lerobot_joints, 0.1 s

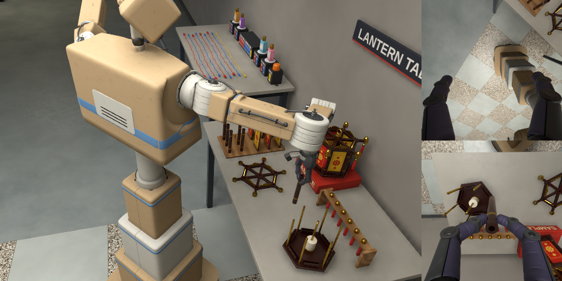R joints 77 84 -91 102 -77 -4 59, 268 -531 345, 0 1 -100, 66 75 1, 11, tips 0 -14 146, 0 14 146. L joints 132 38 -112 111 -84 32 -112, 351 278 573, 0 0 -100, 0 -100 0, 126, tips 0 75 146, 0 -74 147. Torso joints 760. Base. Camera -667 -800 1231, 63 47 -62, 61 -79 2
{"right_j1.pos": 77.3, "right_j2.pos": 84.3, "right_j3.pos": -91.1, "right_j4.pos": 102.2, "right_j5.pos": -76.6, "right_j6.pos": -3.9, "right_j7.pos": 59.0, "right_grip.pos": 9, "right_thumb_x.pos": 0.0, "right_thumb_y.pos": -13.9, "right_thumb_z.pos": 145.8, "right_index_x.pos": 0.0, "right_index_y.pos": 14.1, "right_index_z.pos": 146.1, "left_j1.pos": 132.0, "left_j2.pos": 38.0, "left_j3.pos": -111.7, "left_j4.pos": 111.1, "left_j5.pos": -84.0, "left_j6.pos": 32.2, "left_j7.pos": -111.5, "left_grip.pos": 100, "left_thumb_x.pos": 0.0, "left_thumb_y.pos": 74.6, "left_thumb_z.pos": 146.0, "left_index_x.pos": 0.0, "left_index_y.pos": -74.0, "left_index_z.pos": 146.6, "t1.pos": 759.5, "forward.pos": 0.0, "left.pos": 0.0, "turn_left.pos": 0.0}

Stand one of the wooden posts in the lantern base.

{"right_j1.pos": 77.4, "right_j2.pos": 83.8, "right_j3.pos": -91.1, "right_j4.pos": 101.9, "right_j5.pos": -76.9, "right_j6.pos": -4.0, "right_j7.pos": 59.2, "right_grip.pos": 0, "right_thumb_x.pos": 0.0, "right_thumb_y.pos": -3.2, "right_thumb_z.pos": 141.7, "right_index_x.pos": 0.0, "right_index_y.pos": -1.4, "right_index_z.pos": 139.4, "left_j1.pos": 131.9, "left_j2.pos": 38.0, "left_j3.pos": -112.0, "left_j4.pos": 110.6, "left_j5.pos": -83.9, "left_j6.pos": 32.0, "left_j7.pos": -112.1, "left_grip.pos": 100, "left_thumb_x.pos": 0.0, "left_thumb_y.pos": 74.6, "left_thumb_z.pos": 146.0, "left_index_x.pos": 0.0, "left_index_y.pos": -74.0, "left_index_z.pos": 146.6, "t1.pos": 759.5, "forward.pos": -17.9, "left.pos": -9.5, "turn_left.pos": -3.2}
